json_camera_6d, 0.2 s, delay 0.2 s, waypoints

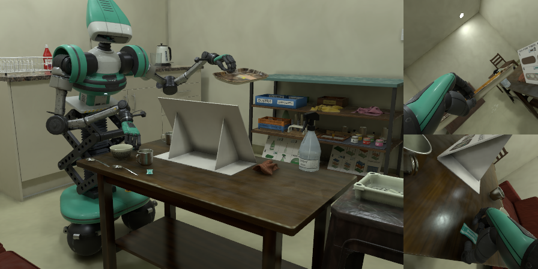R -333 75 1808, -13 98 12, 61 18 -78, 26, tips 16 18 107, 16 75 108, 6 44 74, -10 40 66, -21 39 60. L 149 -342 2035, 44 82 -36, -37 53 76, 0, tips 16 -41 122, 20 -55 125, 4 -52 126, -12 -52 120, -27 -51 109. Base. Camera 1092, 0 -98 -22
{"right": {"position": [-0.333, 0.075, 1.808], "rotation": [0.785, 0.031, 0.619, 0.605, 0.175, -0.776], "gripper": 0.026, "thumb": [0.016, 0.018, 0.107], "index": [0.016, 0.075, 0.108], "middle": [0.006, 0.044, 0.074], "ring": [-0.010, 0.040, 0.066], "little": [-0.021, 0.039, 0.060]}, "left": {"position": [0.149, -0.342, 2.035], "rotation": [-0.820, 0.200, -0.537, -0.370, 0.530, 0.763], "gripper": 0.000, "thumb": [0.016, -0.041, 0.122], "index": [0.020, -0.055, 0.125], "middle": [0.004, -0.052, 0.126], "ring": [-0.012, -0.052, 0.120], "little": [-0.027, -0.051, 0.109]}, "base": [0.000, 0.000, 0.000]}

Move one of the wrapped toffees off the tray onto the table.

{"right": {"position": [-0.334, 0.082, 1.809], "rotation": [0.780, 0.029, 0.625, 0.612, 0.174, -0.772], "gripper": 0.026, "thumb": [0.016, 0.020, 0.107], "index": [0.016, 0.075, 0.108], "middle": [0.006, 0.044, 0.075], "ring": [-0.009, 0.040, 0.066], "little": [-0.022, 0.039, 0.060]}, "left": {"position": [0.149, -0.343, 2.035], "rotation": [-0.820, 0.187, -0.541, -0.374, 0.540, 0.754], "gripper": 0.000, "thumb": [0.013, -0.063, 0.113], "index": [0.020, -0.034, 0.114], "middle": [0.004, -0.047, 0.123], "ring": [-0.012, -0.049, 0.118], "little": [-0.027, -0.051, 0.109]}, "base": [0.000, 0.000, 0.000]}
